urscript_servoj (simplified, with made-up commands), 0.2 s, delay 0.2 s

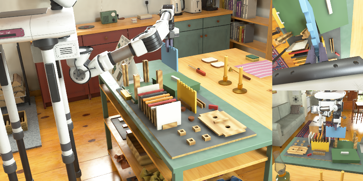R joints 18 110 -82 80 -71 101 -33, 750 232 307, 0 0 -100, 99 14 0, 9. Torso joints 645. Base. Camera 236 -1453 807, 16 91 -39, 98 -21 -7
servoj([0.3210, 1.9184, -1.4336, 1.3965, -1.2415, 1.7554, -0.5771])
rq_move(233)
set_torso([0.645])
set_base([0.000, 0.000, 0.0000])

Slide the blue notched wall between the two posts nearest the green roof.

servoj([0.1633, 1.9675, -1.4233, 1.4064, -1.1897, 1.7650, -0.3974])
rq_move(255)
set_base([0.000, 0.000, 0.0001])
